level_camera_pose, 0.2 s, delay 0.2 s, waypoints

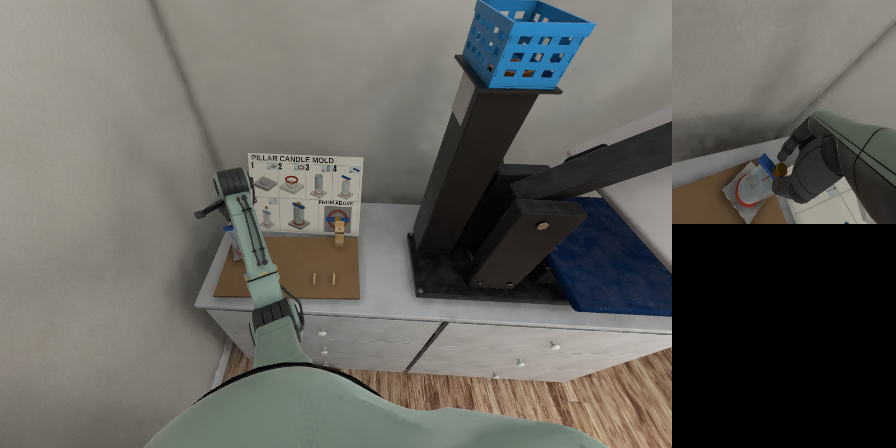R -335 639 578, 0 100 0, -59 -1 81, 13, tips 15 34 149, 25 78 150, 9 54 83, -14 50 74. Base. Camera 815, 0 75 66, 100 0 0
R416660394500600500441499581013t500500500i500500500m500500500r500500500 B500500500

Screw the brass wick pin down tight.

R416660394500600500442500581002t487508500i512492500m500500499
